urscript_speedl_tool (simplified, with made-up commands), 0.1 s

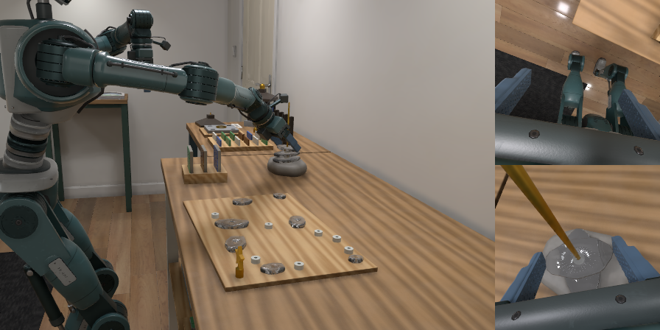R 131 301 1427, 59 71 39, 56 0 -83, 83. L -337 136 1519, 0 100 0, 40 0 -92, 110. Base. Camera 387, 0 25 97, 100 -2 0

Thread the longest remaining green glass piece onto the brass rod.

right: speedl(in_tool([0.005, -0.002, 0.001, 0.00, 0.02, 0.00]), a=5)
right: rq_move(28)
left: speedl(in_tool([0.000, 0.000, 0.000, 0.00, 0.00, 0.00]), a=5)
left: rq_move(0)
set_base([0.000, 0.000, 0.00])
